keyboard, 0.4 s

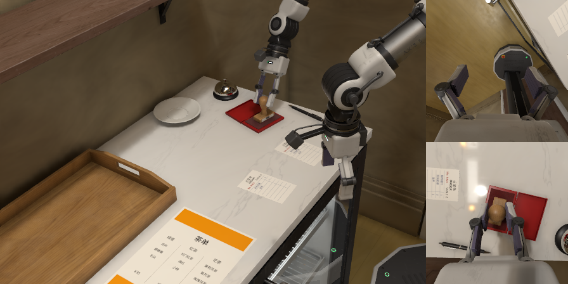R 100 811 1327, -30 85 -44, -83 0 56, 29. L 207 700 819, 0 100 0, -14 0 99, 96. Camera 886, -4 58 81, 100 6 0

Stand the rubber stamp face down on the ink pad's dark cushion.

R> z19
